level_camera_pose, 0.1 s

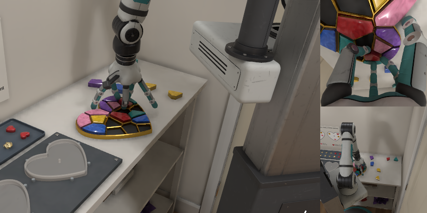R -56 500 921, 1 98 19, -19 -18 97, 36, tips 0 -26 147, 93 -30 142, 16 21 147, -15 21 147, -98 -31 142. Base. Camera 535, 6 48 87, 99 -12 0
R486625480501598519481482597036t500500500i500500500m500500500r500500500l500500500 B500500500

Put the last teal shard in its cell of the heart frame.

R486625480501598519481482597054t500490500i514495491m506509500r494508500l488496491
